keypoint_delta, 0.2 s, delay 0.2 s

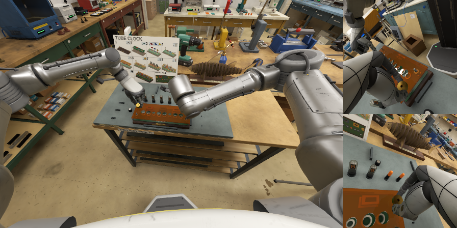R 86 466 426, -1 100 0, 62 1 78, 9, tips 16 33 134, 17 67 135, 7 48 71, -11 46 63. L -178 465 456, 2 100 2, -88 1 47, 9, tips 16 -33 134, 17 -68 135, 7 -48 68, -11 -47 60. Base. Head -4 50. Camera 552, 0 77 64, 100 0 0

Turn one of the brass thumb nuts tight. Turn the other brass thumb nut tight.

R498498500507501508499500492t501514496i501488496m499501497r500501499 L502500502506500493488500498t501491498i501510497m500500500r500500500 B500500500
